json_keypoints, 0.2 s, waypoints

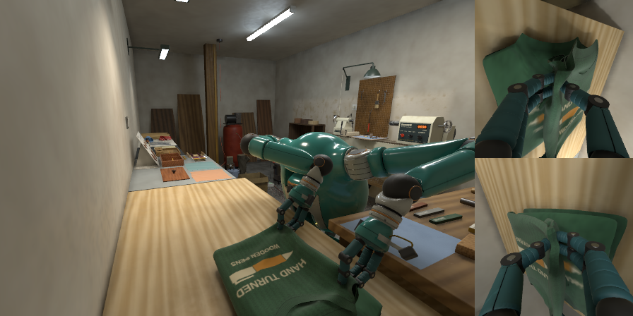R 449 178 99, 56 -15 -82, -79 22 -58, 4, tips 0 -11 145, 12 9 146, -12 10 146. L 513 421 101, 56 -15 -82, 79 -22 58, 3, tips 0 15 146, 12 -5 147, -12 -6 146. Base. Camera 970 621 474, -59 -78 -21, -80 60 0
{"right": {"points": [382.5, 195.4, 197.4, 458.7, 175.0, 106.3, 439.9, 180.3, 92.5], "thumb": [0.0, -11.3, 144.9], "index": [11.5, 9.4, 145.9], "middle": [-11.5, 10.2, 146.3]}, "left": {"points": [446.6, 439.2, 199.3, 522.3, 418.3, 107.9, 504.2, 423.3, 94.6], "thumb": [0.0, 14.8, 145.6], "index": [11.5, -4.8, 146.9], "middle": [-11.5, -5.9, 145.8]}, "base": [0.0, 0.0, 0.000]}

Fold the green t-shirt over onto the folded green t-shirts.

{"right": {"points": [371.1, 199.4, 186.5, 445.3, 178.1, 94.1, 429.5, 182.6, 82.6], "thumb": [0.0, 12.5, 131.7], "index": [11.5, -9.0, 137.0], "middle": [-11.5, -9.3, 137.2]}, "left": {"points": [435.2, 442.9, 188.4, 509.7, 422.4, 96.0, 493.9, 426.7, 84.5], "thumb": [0.0, -11.4, 131.4], "index": [11.5, 16.8, 135.4], "middle": [-11.5, 12.0, 136.1]}}
